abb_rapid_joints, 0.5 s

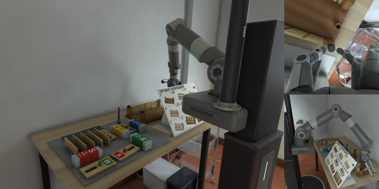R joints -3 53 -37 89 23 56 0, 634 -238 115, 2 -4 -100, 46 -88 5, 32, tips 0 -29 176, 30 120 161, 0 27 178, -30 124 157. Torso joints 763. Base. Camera -404 749 493, 81 -54 -24, -55 -84 2
MoveAbsJ [-3.5,53.2,-37.1,89.3,22.8,56.3,0.3], vmax, fine, tool0;
g_MoveTo 32.0;
Set_thumb [0.0,-28.8,175.7];
Set_index [30.3,120.4,160.8];
Set_middle [0.0,26.5,178.3];
Set_ring [-30.3,124.2,157.3];
Set_torso [763.4];
Set_base [0.0,0.0,0.0];

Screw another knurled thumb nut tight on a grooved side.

MoveAbsJ [-2.8,52.8,-36.3,89.4,22.1,55.9,-2.7], vmax, fine, tool0;
g_MoveTo 29.0;
Set_thumb [0.0,-26.2,175.9];
Set_index [30.3,123.3,158.2];
Set_middle [0.0,23.9,178.4];
Set_ring [-30.3,124.5,157.0];
